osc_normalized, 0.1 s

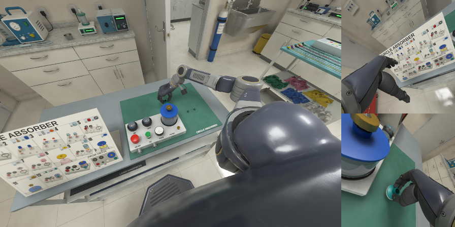R 562 -267 58, 10 -3 -99, 31 95 0, 17, tips 15 28 125, 24 60 125, 7 61 125, -10 40 67, -21 39 60. L 319 370 309, 0 0 -100, -100 0 0, 96, tips 15 12 123, 21 -106 124, 4 -106 125, -13 -107 122, -28 -104 102. Base. Head -30 54. Camera 96 -37 627, 51 -30 -81, -50 -86 0

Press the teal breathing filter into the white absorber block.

[-0.005, 0.003, 0.012, 0.000, 0.000, 0.000, 0.99, 0.000, 0.008, -0.001, -0.001, -0.006, 0.000, 0.000, 0.000, 0.000, 0.000, 0.000, -0.006, 0.006, 0.000, -0.006, 0.000, 0.000, 0.000, 0.000, 0.000, 0.000, -1.00, 0.000, 0.000, 0.000, 0.000, 0.000, 0.000, 0.000, 0.000, 0.000, 0.000, 0.000, 0.000, 0.000, 0.000, 0.000, 0.000, 0.000, 0.000, 0.000, 0.000]
